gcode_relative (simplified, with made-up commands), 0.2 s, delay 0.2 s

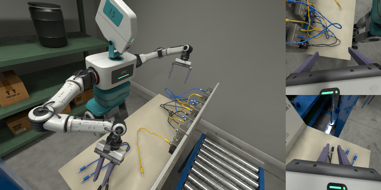R 474 -452 87, 14 -54 -83, -97 -26 1, 34. L 381 410 252, 11 -39 -91, -96 -28 0, 128. Base. Camera 703 -580 764, -44 68 -59, 77 62 14

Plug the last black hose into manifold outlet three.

T1 G91 G1 X-0.8 Y-0.9 Z-3.7 A0.0 B0.0 C0.0 S24.1
